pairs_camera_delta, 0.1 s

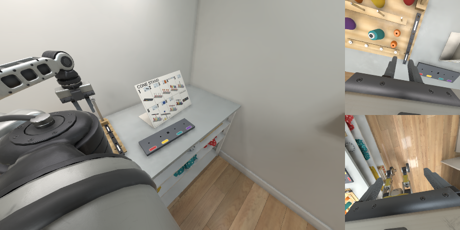R 352 118 111, 0 79 62, 65 47 -60, 110. L -381 -17 516, 0 79 62, 76 -40 51, 30. Base. Head 49 38. Camera 553, 0 -79 -62

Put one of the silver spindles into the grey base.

R: position x=+0 y=+0 z=+0 | L: position x=-45 y=+19 z=+17 rotation rx=+0.1 ry=+0.2 rz=+0.4 | base forward=+0 left=+0 turn_left=+0.0
